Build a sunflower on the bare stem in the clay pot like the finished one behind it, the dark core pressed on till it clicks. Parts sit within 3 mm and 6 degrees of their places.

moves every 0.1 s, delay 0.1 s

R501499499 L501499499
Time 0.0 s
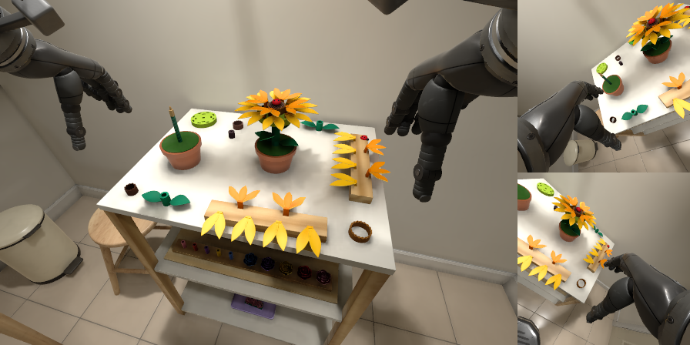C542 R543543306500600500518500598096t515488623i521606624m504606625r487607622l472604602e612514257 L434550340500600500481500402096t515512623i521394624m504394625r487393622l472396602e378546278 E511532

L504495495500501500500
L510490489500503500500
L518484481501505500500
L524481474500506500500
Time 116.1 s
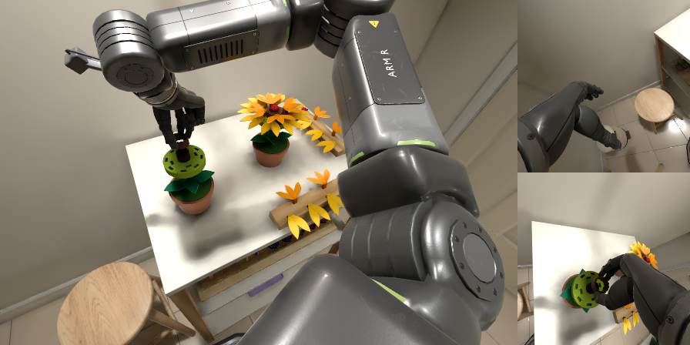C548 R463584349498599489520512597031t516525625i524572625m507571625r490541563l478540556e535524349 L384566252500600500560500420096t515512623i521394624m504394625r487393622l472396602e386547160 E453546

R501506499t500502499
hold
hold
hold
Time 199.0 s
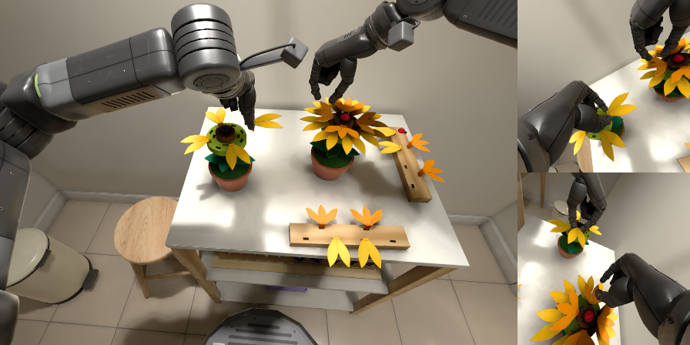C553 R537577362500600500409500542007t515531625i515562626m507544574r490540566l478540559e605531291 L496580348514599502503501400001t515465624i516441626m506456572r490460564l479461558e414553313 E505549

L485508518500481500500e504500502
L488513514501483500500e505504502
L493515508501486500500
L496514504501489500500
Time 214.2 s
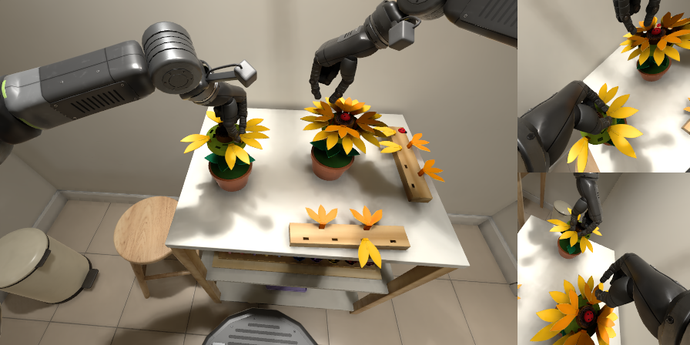C553 R537577362500600500409500542007t515531625i515562626m507544574r490540566l478540559e605531291 L491592349513598485464491407003t515467624i516443625m506456572r490459564l479461558e401553306 E505549

Lt500501500i500499500
L500499499t500502500i500499500
Lt500503500i500498500
Li499497500
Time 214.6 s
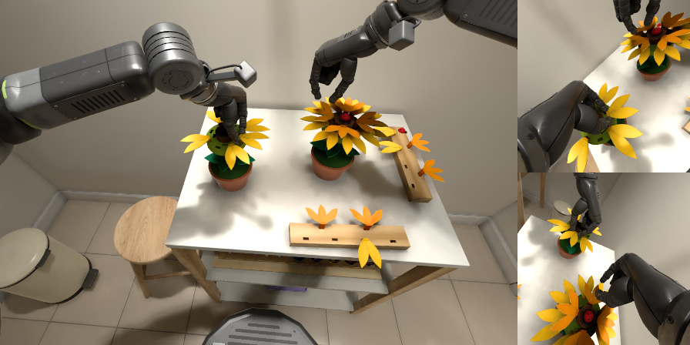C553 R537577362500600500409500542007t515531625i515562626m507544574r490540566l478540559e605531291 L490592349513598485464491407004t515468625i516442626m506456572r490459564l479461558e401553306 E505549

Lt500501500i499496500m500500501r500500501l500500501
Lt500499500m500500502
Lr500500502
Li500499500
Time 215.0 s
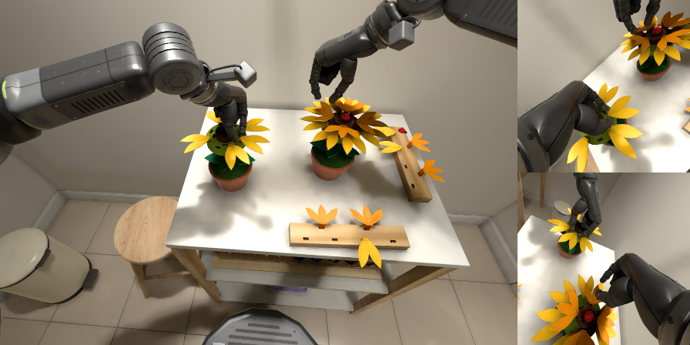C553 R537577362500600500409500542007t515531625i515562626m507544574r490540566l478540559e605531291 L490592349513598485464491407008t515470625i515438626m506456573r490459565l478461559e401553306 E505549

hold
hold
R511495503500505500500t500495500i500505500 L500496499
R523492508500510500500 L500492499
R536497513500515500500t500496500 L500489499
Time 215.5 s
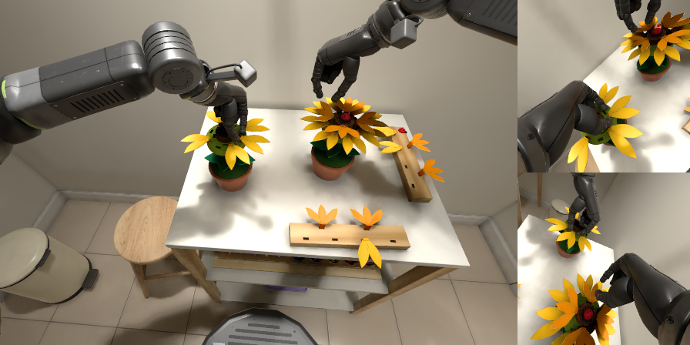C553 R540576363500600500411500546010t515529625i515564626m507544574r490540566l478540559e606530291 L491591349513598485464491407007t515469625i515438625m506456574r490459566l478461559e401553306 E505549

R543505516500518500500 L502488497501501500500
R547511518500519500500e512504491 L505487490504507500500
R546514519500519500500e509503493 L510487481507512499500
R545517518500519499500e508504493 L512490474509516499500
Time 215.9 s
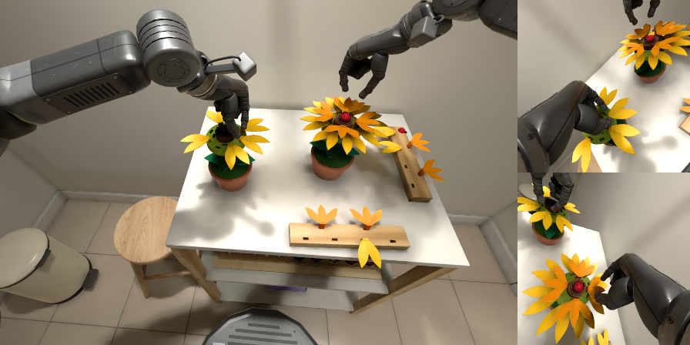C553 R557579370499600500425500566014t515527625i515567626m507544574r490540566l478540559e611531287 L492587347512599488458494409007t515469625i515438625m506456574r490459566l478461559e401551306 E505549

R544519517500519499500e507507495 L514493471510517498500
R544520517501519500500e506508497 L514497470510517497500
R544522518501520500500 L514500470509517496500
R543525517500520500500 L514504471509516496500
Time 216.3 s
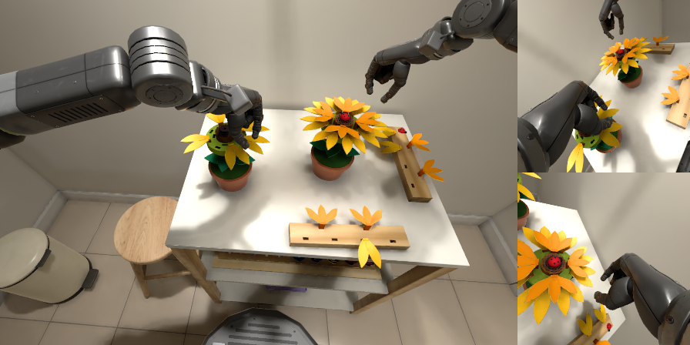C553 R575587378499600500445500584014t515527625i515567626m507544574r490540566l478540559e614534285 L498585336514599499438508422007t515469625i515438625m506456574r490459566l478461559e399552305 E505549

R541526517500519499500 L513506472509516496500
R539528516500519499500 L512510473508516495500
R538529515501519499500 L511513474508516494500
R536532514501519499500e494512507 L510518477508516494500
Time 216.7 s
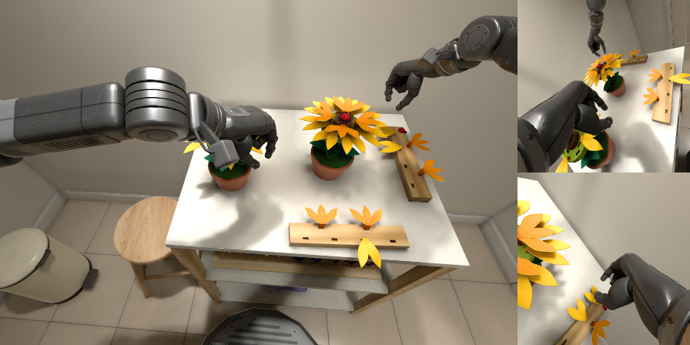C553 R592598385500600499470500595014t515527625i515567626m507544574r490540566l478540559e614539286 L503588326521598507423521439007t515469625i515438625m506456574r490459566l478461559e396556303 E505549

R533533513500519500500e490513512 L508521480507516494500
R526532511500517500500 L506524484507516493500e490518488
R519530508501514499500 L504526487506515493500e490515488
R513526505501511499500 L502528491506515492500
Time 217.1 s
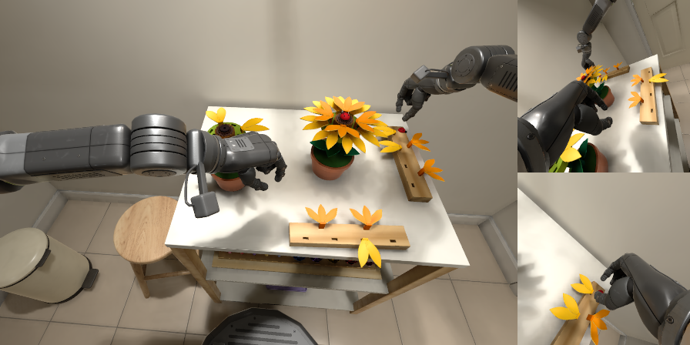C553 R605612390499600499494500600014t515527625i515567626m507544574r490540566l478540559e611544290 L507597318531594511414533461007t515469625i515438625m506456574r490459566l478461559e393564299 E505549

R508522503500509499500 L500527494505514493500
R504517501500507500500 L499517498503508495500
R501513500500506500500
R501506499
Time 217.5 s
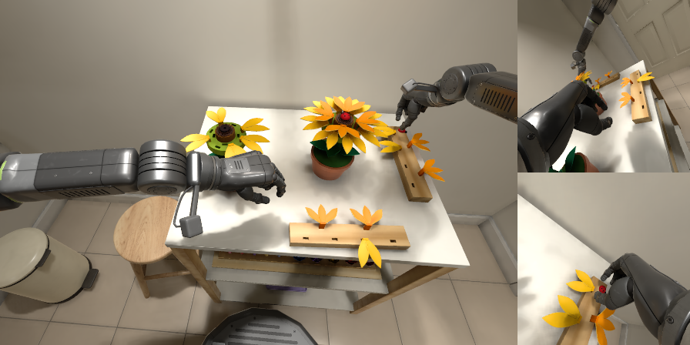C553 R608621391500600500507500600014t515527625i515567626m507544574r490540566l478540559e608549292 L508605317541591511413542476007t515469625i515438625m506456574r490459566l478461559e390568295 E505549

L500499499500500500500
hold
L499499499
R499499499
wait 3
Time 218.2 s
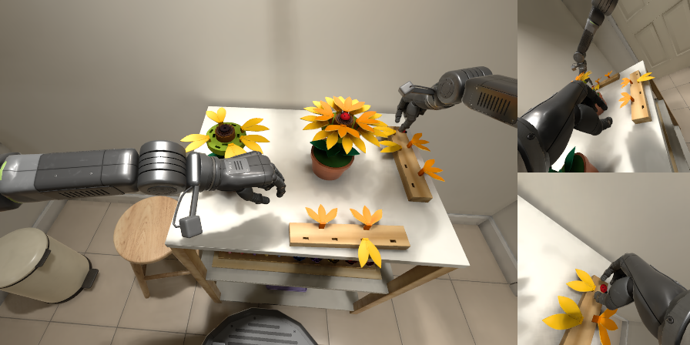C553 R608622391500600500509500600014t515527625i515567626m507544574r490540566l478540559e608549293 L508605317541591511413542476007t515469625i515438625m506456574r490459566l478461559e390568295 E505549

hold
R499505499
R499512499
R499516499
R499513499
R499507499
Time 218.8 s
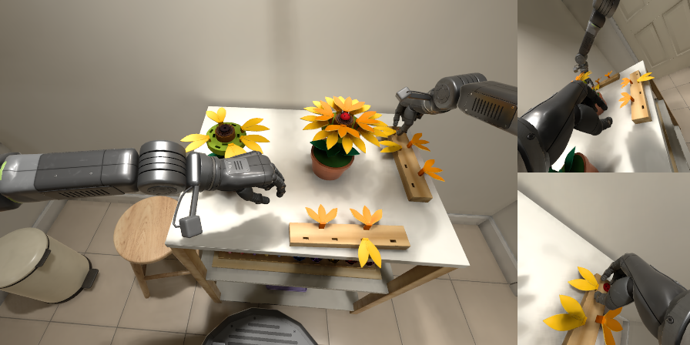C553 R608627391500600500509500600014t515527625i515567626m507544574r490540566l478540559e607552293 L508605317541591511413542476007t515469625i515438625m506456574r490459566l478461559e390568295 E505549

hold
hold
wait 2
Rt500504500i500496500
Rt500507500i500494500
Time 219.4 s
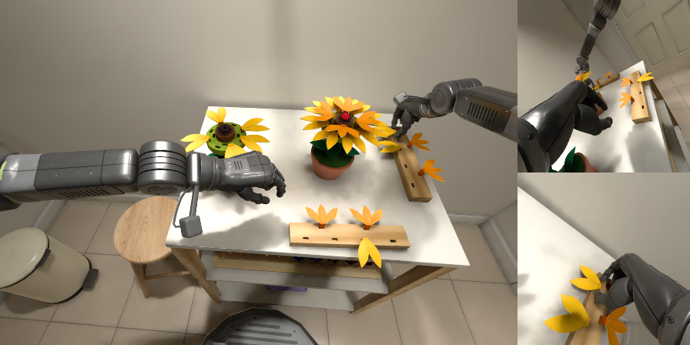C553 R608629391500600500509500600014t515527625i515567626m507544574r490540566l478540559e606554293 L508605317541591511413542476007t515469625i515438625m506456574r490459566l478461559e390568295 E505549

Ri500494500
Rt500505500i500494500
Rt500501500i500498500
Rt500501499i500498499m500499499r500500499
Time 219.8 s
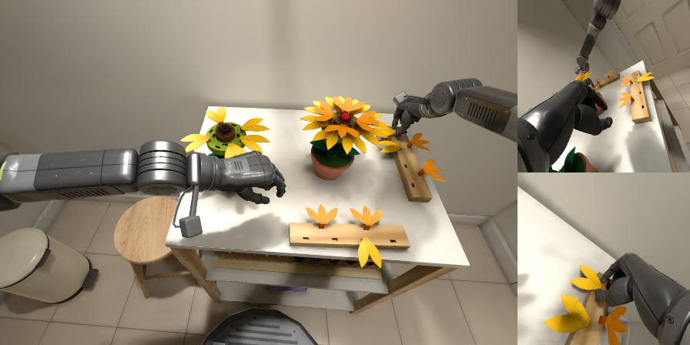C553 R608629391500600500509500600004t515533625i516560626m507544574r490540566l478540559e606554293 L508605317541591511413542476007t515469625i515438625m506456574r490459566l478461559e390568295 E505549

Rt500503499i500497499l501500499
Rm500500498
Rr500500499
hold
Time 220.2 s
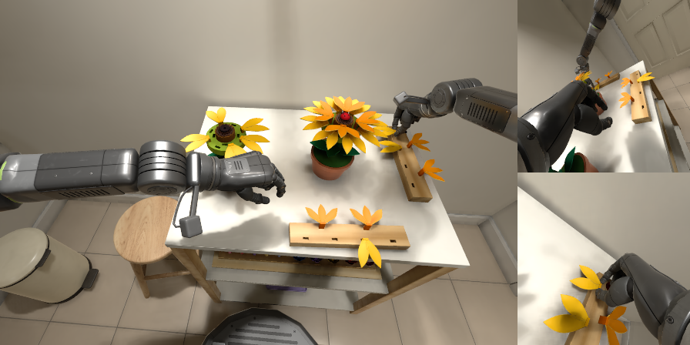C553 R608629391500600500509500600003t515534624i516559626m507544573r490540565l479540559e606553293 L508605317541591511413542476007t515469625i515438625m506456574r490459566l478461559e390568295 E505549

hold
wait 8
R501498499501500505500
R502497499501500509500
R503494498500500508500
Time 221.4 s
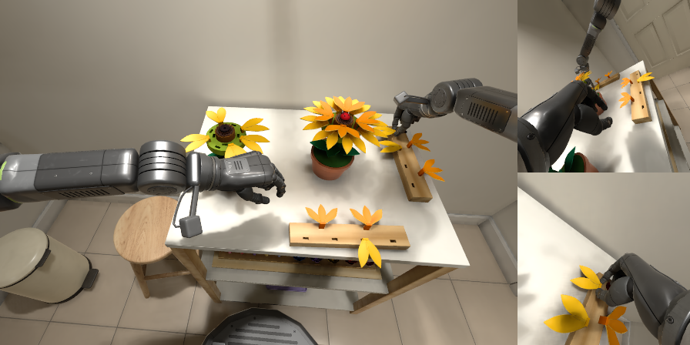C553 R608629391498600500508500600002t515534624i516559626m507544572r490540564l479540558e607554293 L508605317541591511413542476007t515469625i515438625m506456574r490459566l478461559e390568295 E505549

R501490499
R500486499
R498481499
R496472499500501500500e503481498
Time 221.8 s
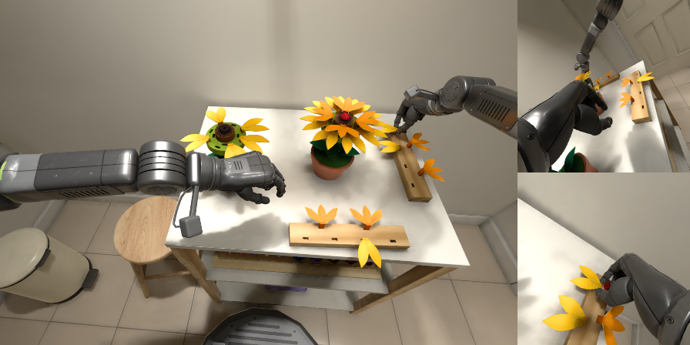C553 R608626391490600500508501600002t515534624i516559626m507544572r490540564l479540558e608555292 L508605317541591511413542476007t515469625i515438625m506456574r490459566l478461559e389568295 E505549

R492463500500502500500e502474499
R482456501500503500500e500470499
R472454502500503500500e496467500
R461455502500503501500
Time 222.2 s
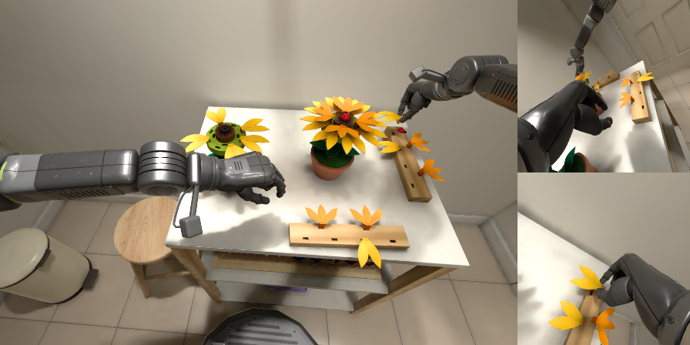C553 R605613392490600500511501599002t515534624i516559626m507544572r490540564l479540558e609546291 L508606317541591511413542476007t515469625i515438625m506456574r490459566l478461559e389568295 E505549

R455461501500503501500
R450467499500504501500
R448471498500504500500e486480505
R446475496500504500500e483482507
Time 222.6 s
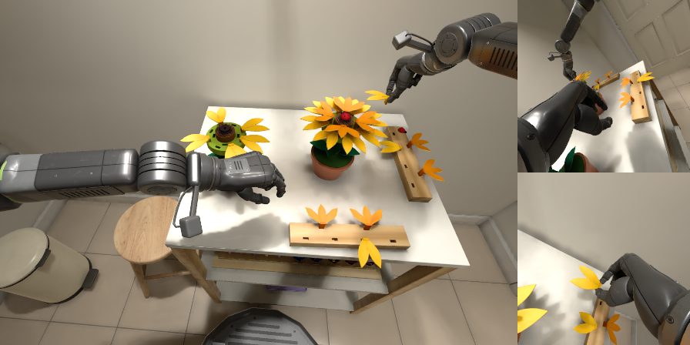C553 R588597392489599501516500599002t515534624i516559626m507544572r490540564l479540558e606533292 L508605317541591511413542476007t515469625i515438625m506456574r490459566l478461559e390568295 E505549

R444477495500503501500e480481507 L500499499
R444482492500503501500
R444481492501503501500
R443486489500504501500
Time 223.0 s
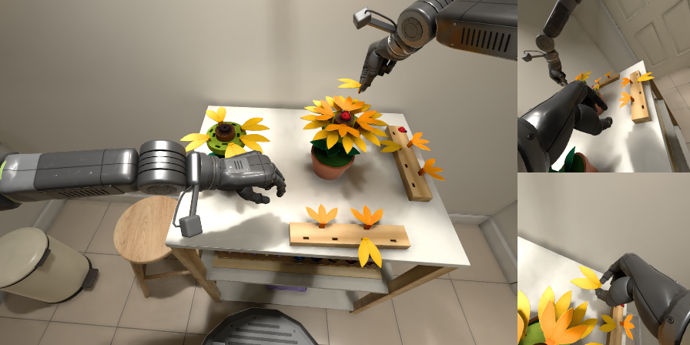C553 R566588391489599502520500598002t515534624i516559626m507544572r490540564l479540558e598525294 L508605317541591511413542476007t515469625i515438625m506456574r490459566l478461559e390568295 E505549

R444487488500504501500e470482508
R443489487500504501500
R443490485500503500500
R444492483501503500500
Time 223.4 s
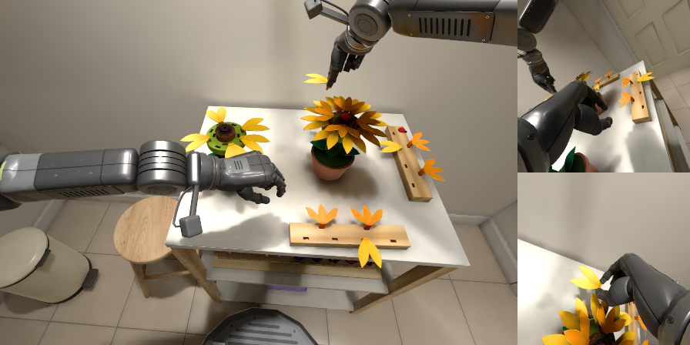C553 R543583387488599503526500597002t515534624i516559626m507544572r490540564l479540558e587518297 L508605317541591511413542476007t515469625i515438625m506456574r490459566l478461559e390568295 E505549

R445493482501504501500
R446495480500504501500e474502508
R446497478500503501500e473508511
R447498477500503501500
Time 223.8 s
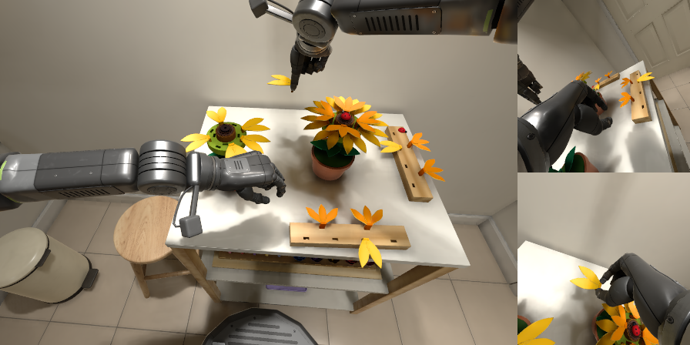C553 R520580380488599504531500595002t515534624i516559626m507544572r490540564l479540558e575515300 L508605317541591511413542476007t515469625i515438625m506456574r490459566l478461559e390568295 E505549

R447499475500504501500
R447501473500504501500
R449503472501503500500
R454505473501503500500e469514506
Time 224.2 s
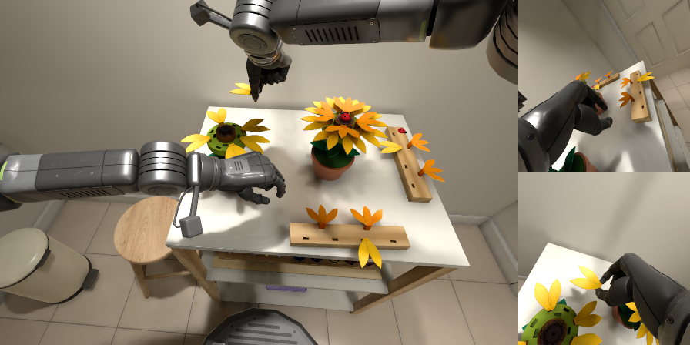C553 R498581370487599505536500593002t515534624i516559626m507544572r490540564l479540558e562516303 L508606317541591511413542476007t515469625i515438625m506456574r490459566l478461559e390568295 E505549

R460507474500503501500e476524509
R469509478e481526509
R477508483500502501500e484521506
R483508486e487522506
